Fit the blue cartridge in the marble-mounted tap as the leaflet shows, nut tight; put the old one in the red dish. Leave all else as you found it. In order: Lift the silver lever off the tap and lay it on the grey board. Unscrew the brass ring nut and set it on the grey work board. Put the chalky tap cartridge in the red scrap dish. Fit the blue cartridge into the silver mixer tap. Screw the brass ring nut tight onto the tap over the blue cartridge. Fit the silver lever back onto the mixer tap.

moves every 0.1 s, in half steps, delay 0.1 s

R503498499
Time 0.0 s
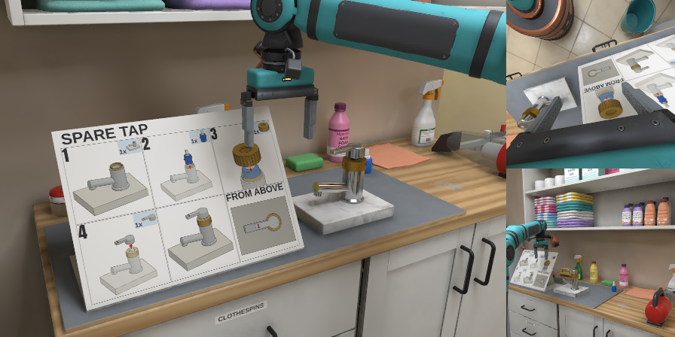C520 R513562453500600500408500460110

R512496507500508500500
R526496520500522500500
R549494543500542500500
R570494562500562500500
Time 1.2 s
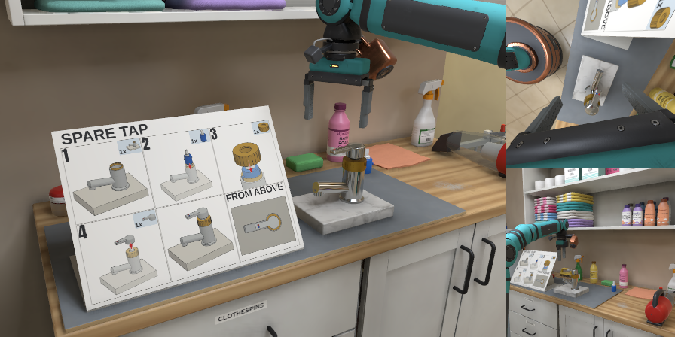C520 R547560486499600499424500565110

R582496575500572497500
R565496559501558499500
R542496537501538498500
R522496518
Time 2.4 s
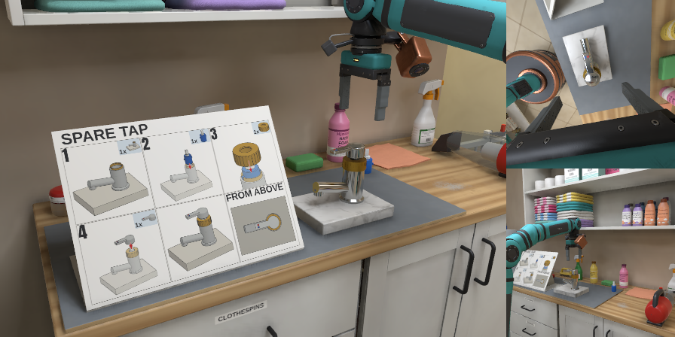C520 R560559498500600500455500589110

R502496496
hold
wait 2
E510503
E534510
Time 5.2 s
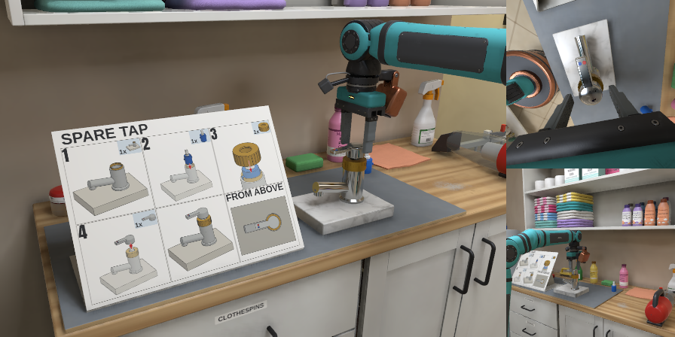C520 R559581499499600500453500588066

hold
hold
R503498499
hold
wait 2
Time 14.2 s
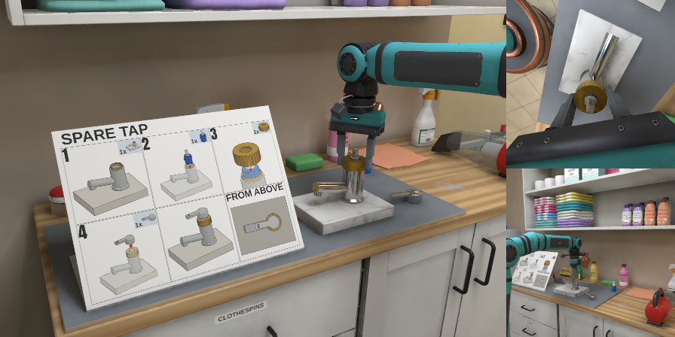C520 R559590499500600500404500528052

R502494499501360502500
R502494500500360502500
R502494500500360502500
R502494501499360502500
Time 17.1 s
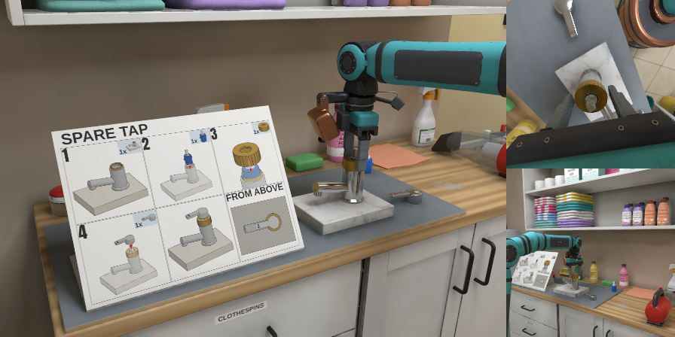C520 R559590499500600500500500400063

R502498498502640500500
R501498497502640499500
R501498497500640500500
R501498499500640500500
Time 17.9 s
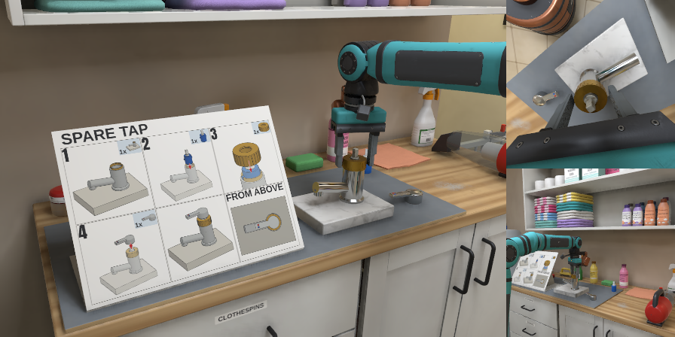C520 R559590499500600500400500509063

R502498498500640500500
R501498497500640500500
R502498499500640500500
R501498499500640500500
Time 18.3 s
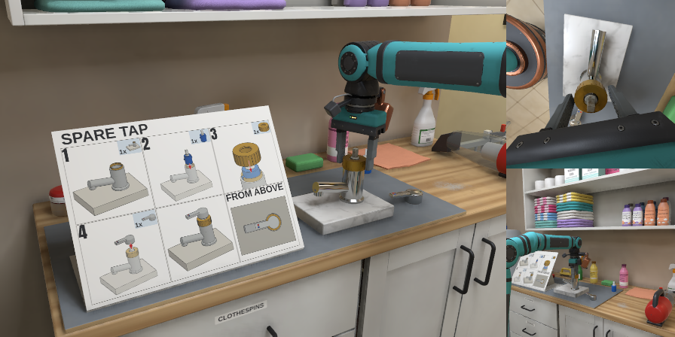C520 R559590499500600500440500580063

R501498498500640500500
R501498498500640500500
R502498498500636500500
R502498500498630500500
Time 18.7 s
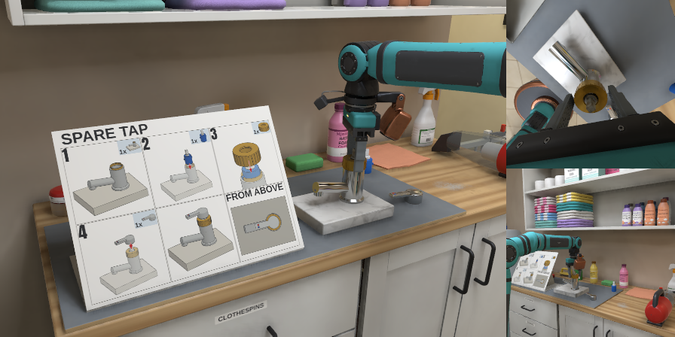C520 R559590499500600501518499598063

R502498499498602501500
R502498499498562501500
hold
hold
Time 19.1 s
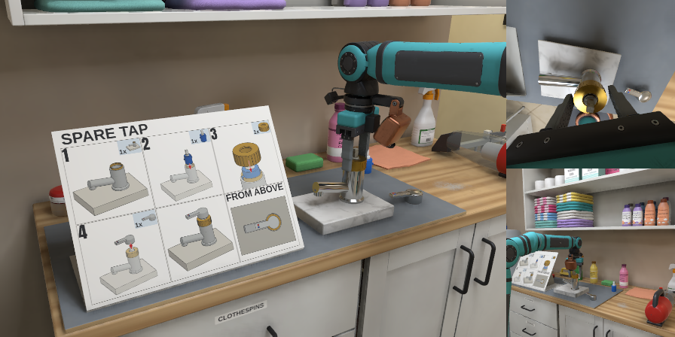C520 R559590499500600500567500574063

hold
hold
R501498499500500500460
R501498499500500500460
R501498499500500500460
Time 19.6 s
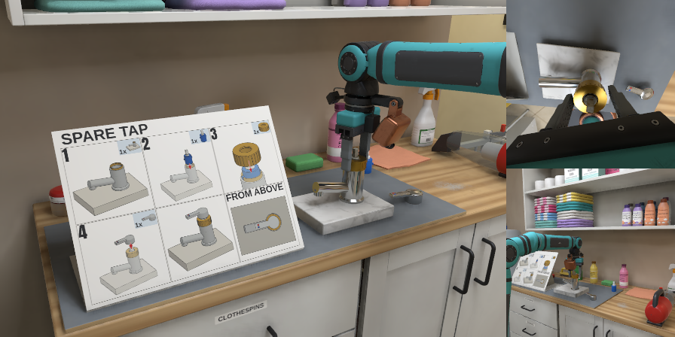C520 R559590499500600500568500573052

R501498499500500500490
R501496499500478500490
R501496499501440501490
R501496499501402501500
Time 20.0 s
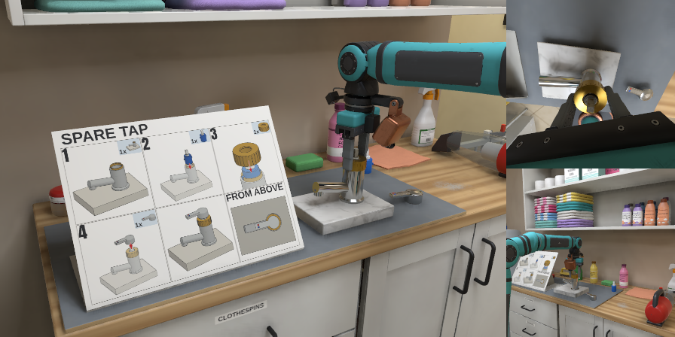C520 R559590499500600500559500581052

R502496499503378500500
R502494499502366499500
R502494499502362499500
R502494498502360500500
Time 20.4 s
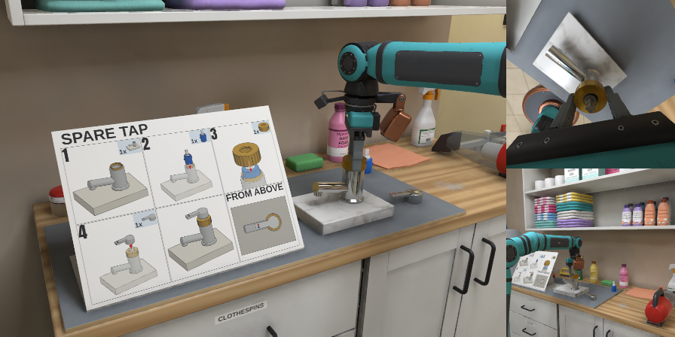C520 R559590499500600500488500599052

R502492498502360500500
R501492498502360501500
R501492498502360501500
R501492499501360501500
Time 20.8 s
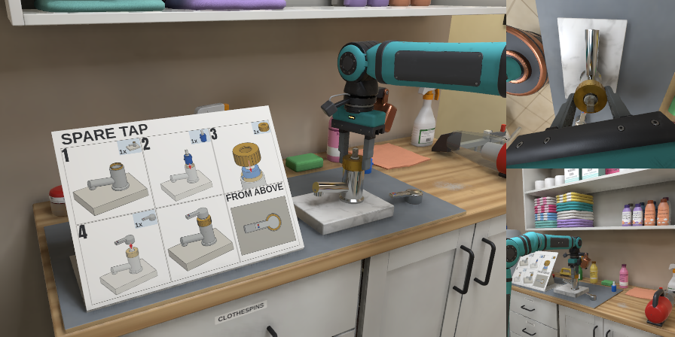C520 R559590499500600500419500558052

R502492499501360502500
R501492497501360502500
R502492498500360502500
R502492498500358500500
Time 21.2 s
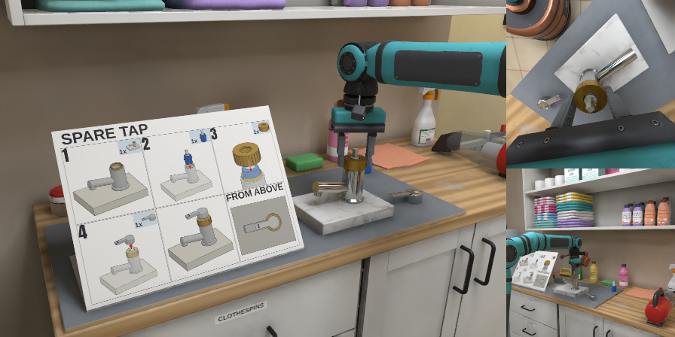C520 R559590499500600500402500479052

R502492498500358500500
R503492497500360500500
R502492497500360500500
R503492497500360500500
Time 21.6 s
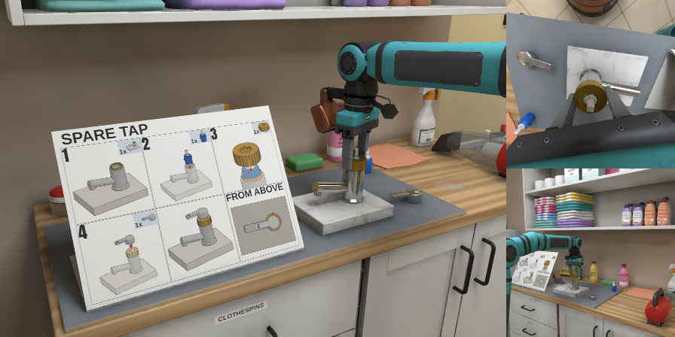C520 R559590499500600500450500414052

R503492498500360500500
R504492499500360500500
R504492498500360500500
R504492498500364500500
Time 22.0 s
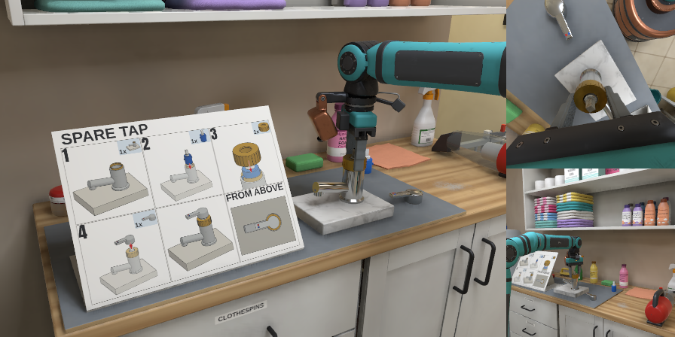C520 R559590499500600500530500405052

R503492499500370500500
R503492499500398500500
R503492500500438500500
hold
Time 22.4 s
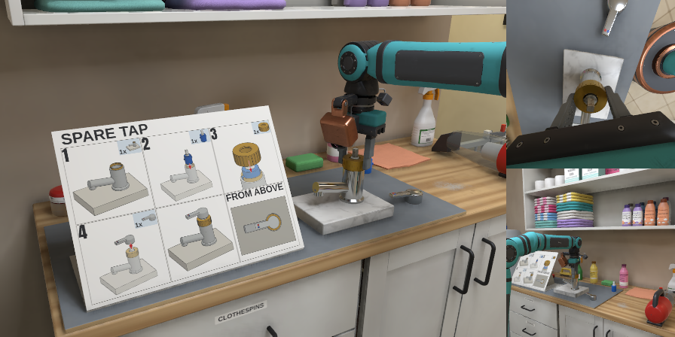C520 R559590499500600500581500441052

hold
hold
hold
R502492499500500500511
hold
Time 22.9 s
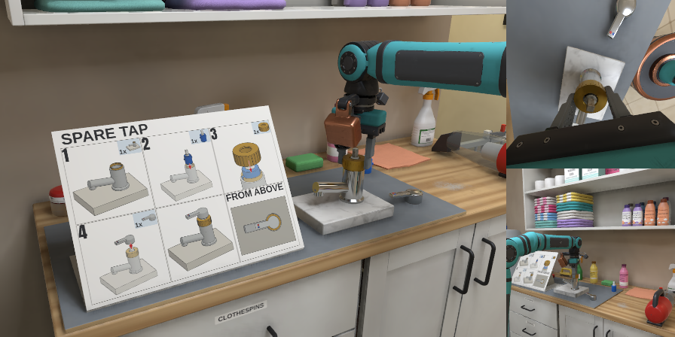C520 R559590499500600500583500444060

hold
R502500499
R502500499500522500500
R503500498500560500500
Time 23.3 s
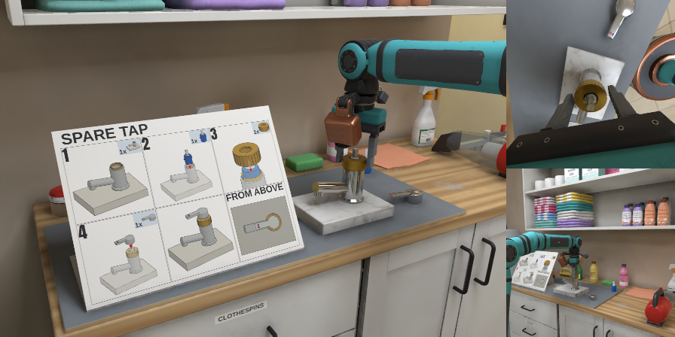C520 R559589499500600500582500442063

R502498499500598500500
R502498499500624500500
R501498498500634500500
R503498499500640500500
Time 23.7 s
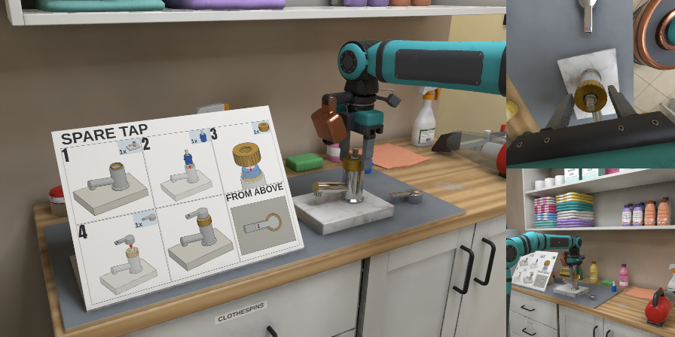C520 R559589499500600500530500405063

R503498499500640500500
R502498498500640500500
R502498498500640500500
R501498497501640502500
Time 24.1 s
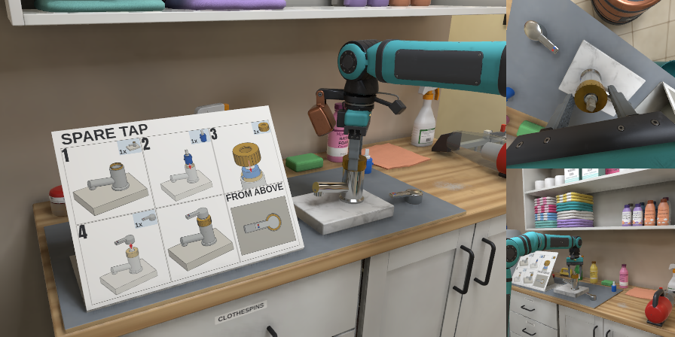C520 R559589499500600500450500413063

R502498499503640501500
R501498499500640500500
R501498498500640500500
R501498498500640500500
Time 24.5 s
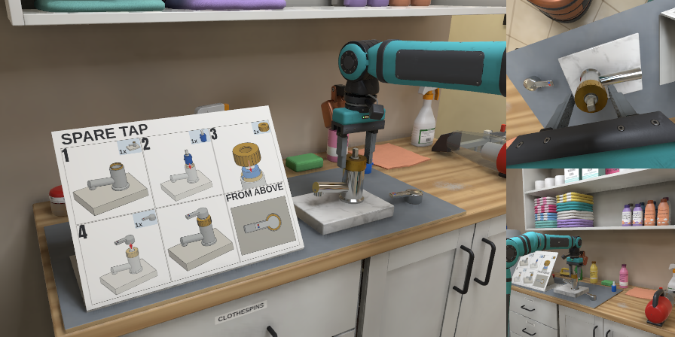C520 R559590499500600500402500478063

R500498498500640500500
R502498498500640500500
R502498500500640500500
R502498499500640500500
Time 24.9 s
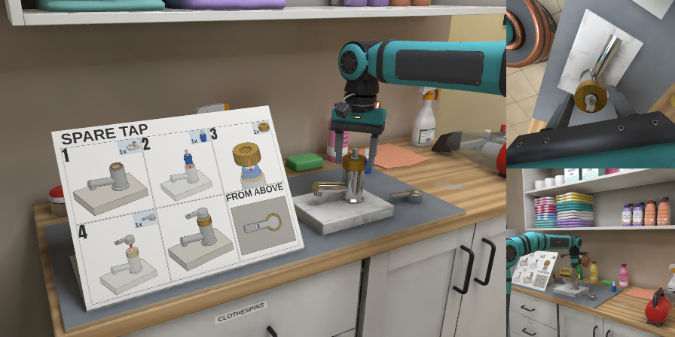C520 R559590499500600500418500558063

R502498499500640500500
R501498499500640500500
R501498498500640500500
R501498498500640500500
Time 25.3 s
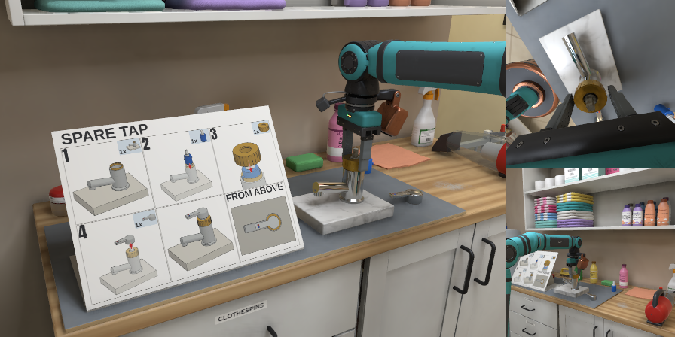C520 R559590499500600501487499599063

R500498498498636500500
R502498498498630500500
R502498499498602501500
R502498499500562500500
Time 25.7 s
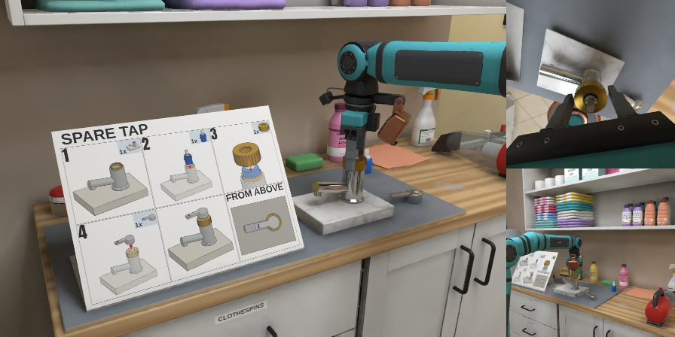C520 R559590499500600500560500580063

hold
hold
hold
hold
R501498499500498500460
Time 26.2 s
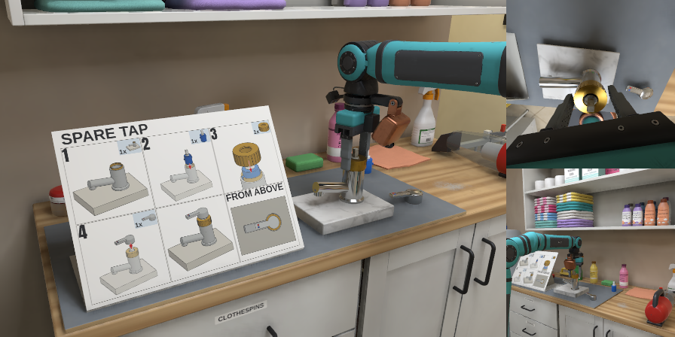C520 R559590499500600500568500573063

R501498499500500500460
R501498499500500500460
R501498499500500500490
R501498499500478500490
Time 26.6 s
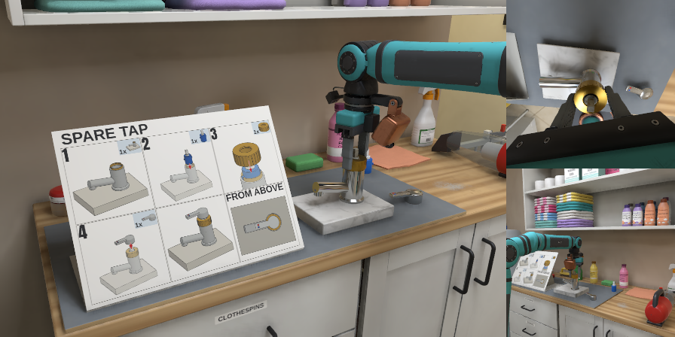C520 R559590499500600500568500573052

R501496499500442500490
R501496499500402500500
R502496499500376500500
R502494499500366500500
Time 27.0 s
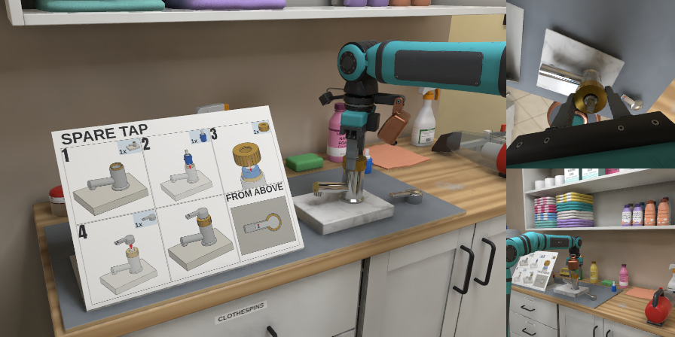C520 R559590499500600500528500596052

R502494499500362500500
R502494498500360500500
R502494498500360500500
R503492499500360500500
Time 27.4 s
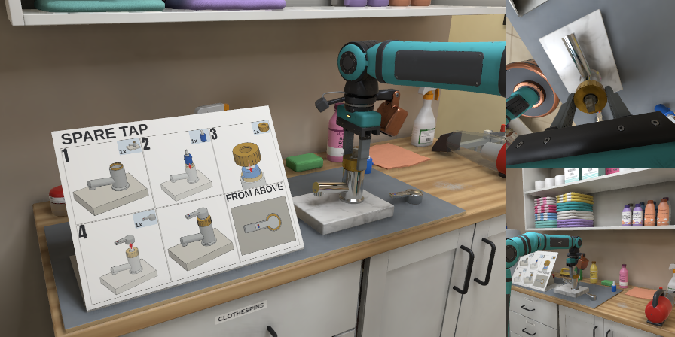C520 R559590499500600500449500586052

R503492499500360500500
R503492500500360500500
R502492499500360500500
R502492499500360500500
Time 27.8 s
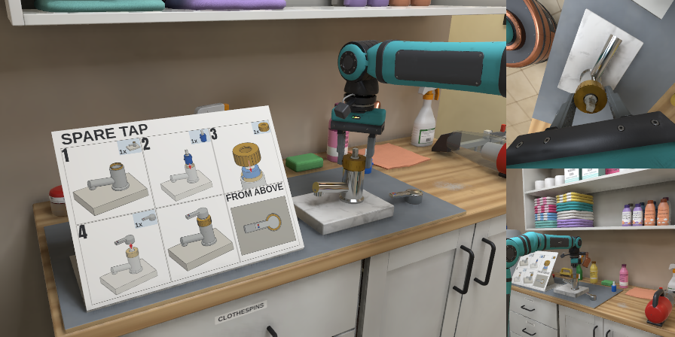C520 R559590499500600500402500520052

R502492500500360500500
R502492498500360500500
R502492498500360500500
R503492499500360500500
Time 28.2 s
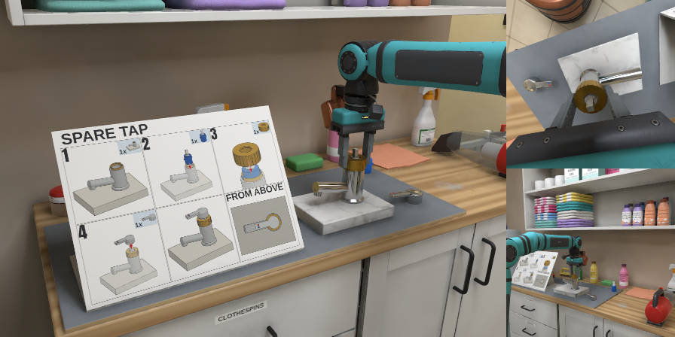C520 R559590499500600500419500441052

R503492500500360500500
R501492499500358500500
R502492499500358500500
R502492499502360499500
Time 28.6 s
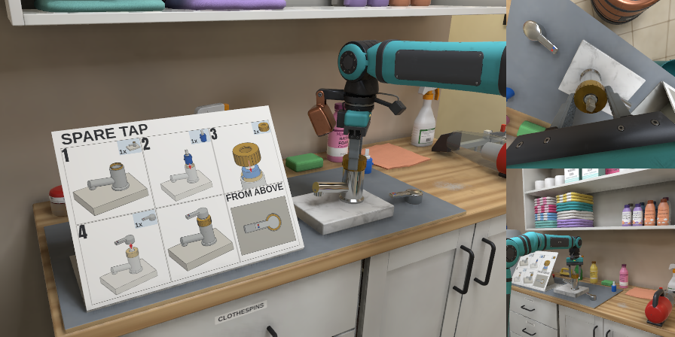C520 R559590499500600500489500401052

R502492500502360500500
R502492498502364500500
R503492499502370501500
R501492498500398500500
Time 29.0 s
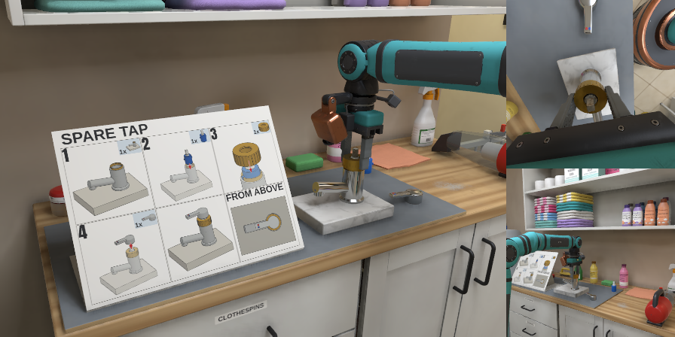C520 R559590499500600500565500424052

R501494498500438500500
hold
hold
hold
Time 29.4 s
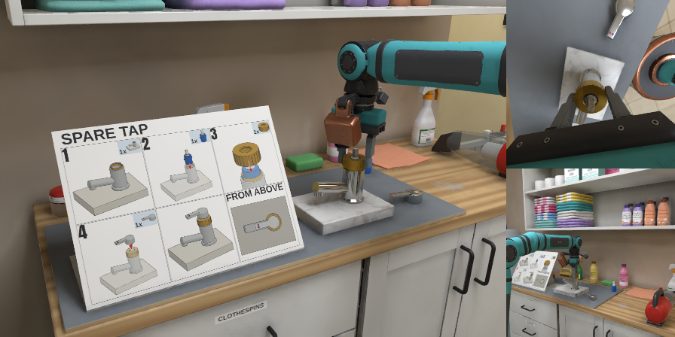C520 R559590499500600500583500444052

hold
R502494499501500502511
hold
hold
R502498499
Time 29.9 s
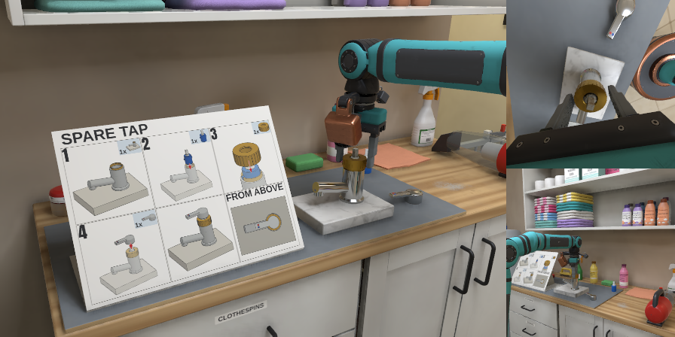C520 R559589499499600500583501444063

R502498499500522500500
R502498499500558500500
R502498499500598500500
R502498499500622500500
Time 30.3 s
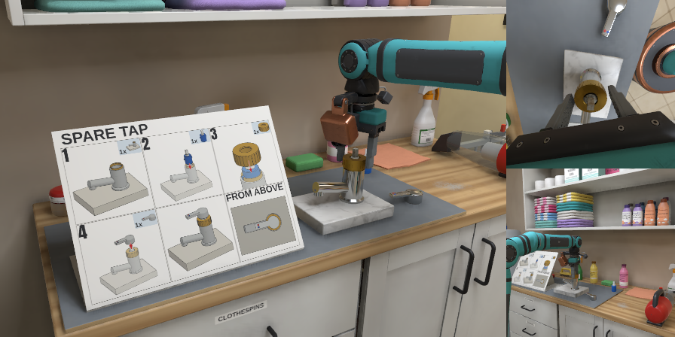C520 R559589499500600500565500424063

R501498498500634500500
R502498497500640500500
R503498499500640500500
R502498498500640502500
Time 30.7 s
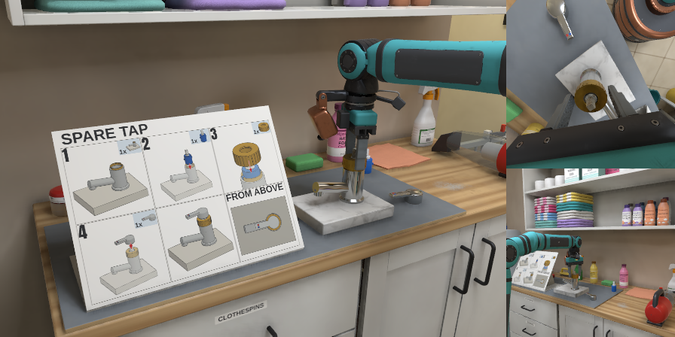C520 R559589499500600500489500401063

R502498500500640502500
R501498497501640502500
R501498497500640500500
R501498499500640500500
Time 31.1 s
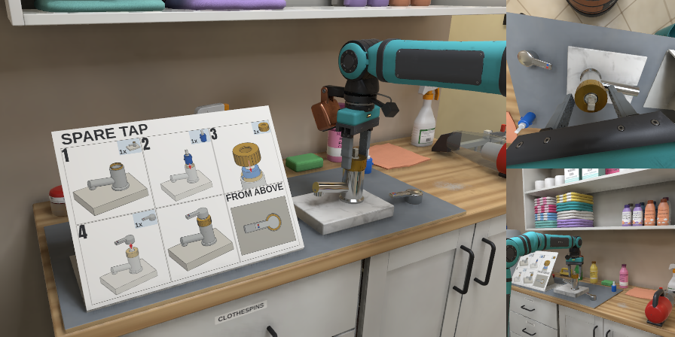C520 R559589499500600500420500441063

R501498498500640500500
R503498499500640500500
R502498498500640500500
R502498498500640500500
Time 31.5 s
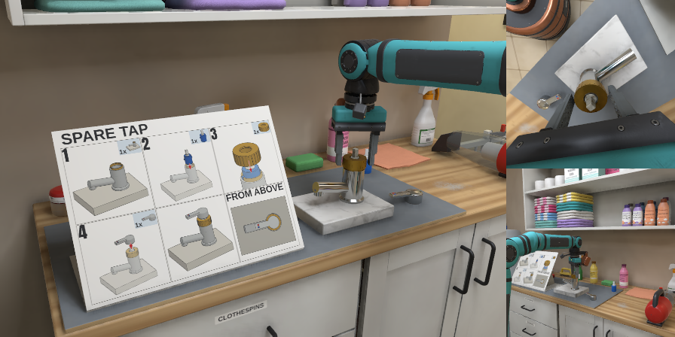C520 R559589499500600500402500519063

R502498498500640500500
R501498497500640500500
R502498499500640500500
R501498499500640500500
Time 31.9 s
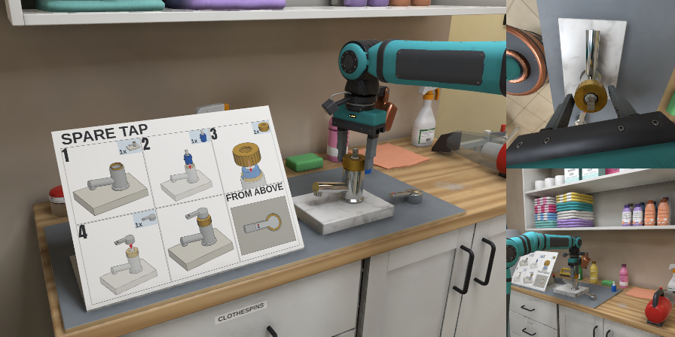C520 R559589499500600500448499586063

R501498498500640500500
R501498498498640499500
R500498498498636500500
R502498500498630500500
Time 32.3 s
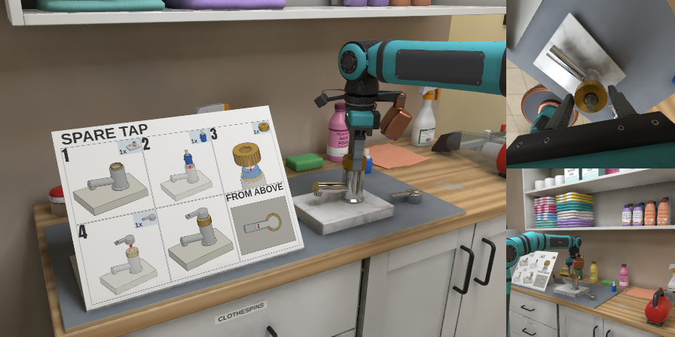C520 R559589499500600500528500596063

R502498499500602500500
R502498499500562500500
hold
hold
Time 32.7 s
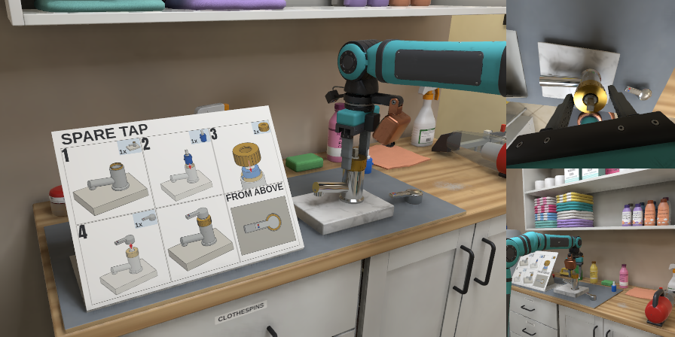C520 R559589499500600500568500573063

hold
hold
R501498499501500501460
R501498499501500501460
R503498497500500500460
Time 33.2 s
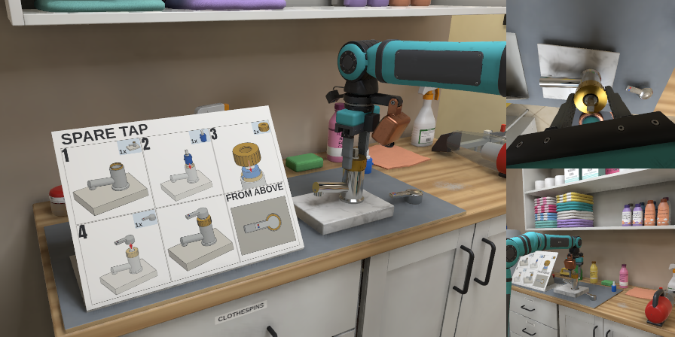C520 R559590499500600500568500573052

R503498497500500500490
R503498497500480500490
R503496497500444500490
R503496497500406500500
R503496498500380500500
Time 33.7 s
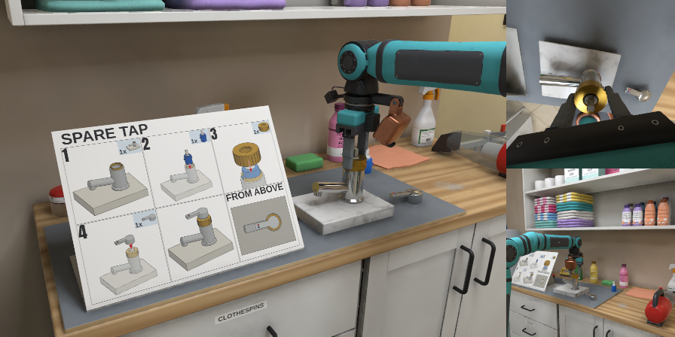C520 R559590499500600500554500584052

R504494498500366500500
R502494499500360500500
R502494498500358500500
R502494498500360500500
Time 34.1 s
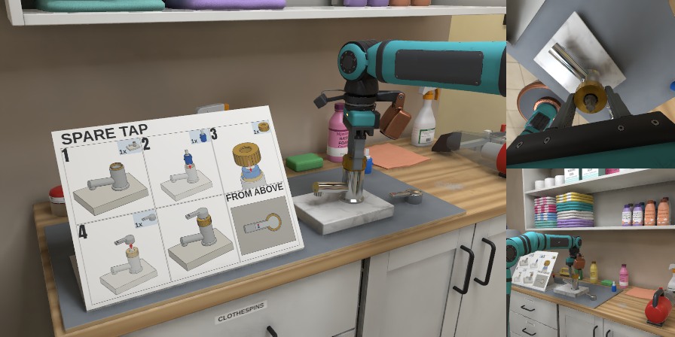C520 R559589499500600500480500598052

R503492499500360500500
R503492499500360500500
R503492500500360500500
R502492499500360500500
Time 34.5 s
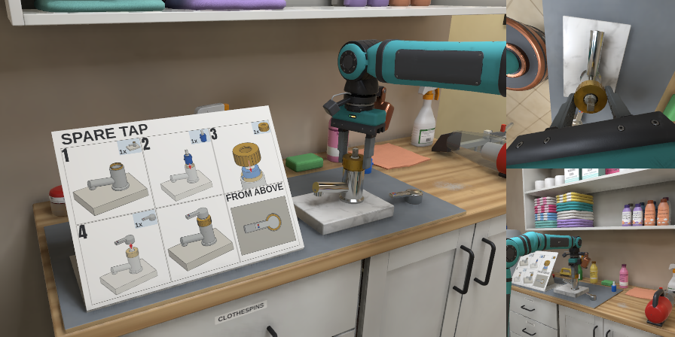C520 R559589499500600500414500551052

R502492499500360500500
R502492500502360500500
R502492500502360500500
R502492498502360500500
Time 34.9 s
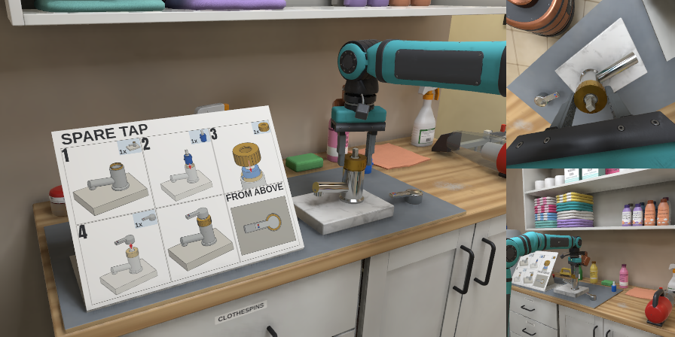C520 R559589499500600500404500471052

R503492499500360500500
R503492499500360500500
R501492499500360500500
R502492499500360500500
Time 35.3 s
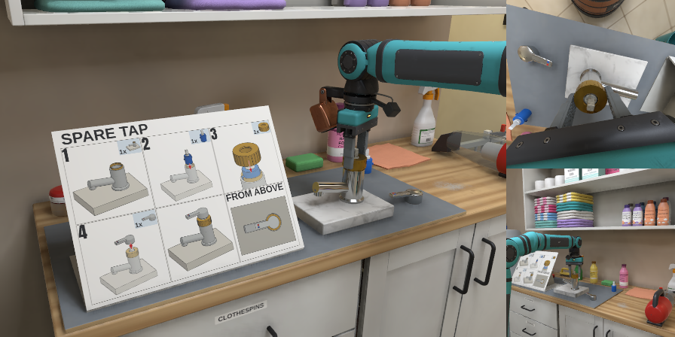C520 R559589499500600500457500410052

R502492499500360500500
R502492500500360500500
R502492498500364500500
R502494499500374500500
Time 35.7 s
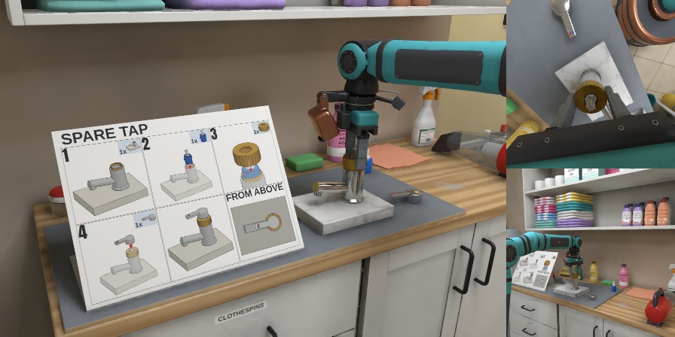C520 R559589499500600500537500407052

R501494498500402500500
R501498498500442500500
hold
R502498499
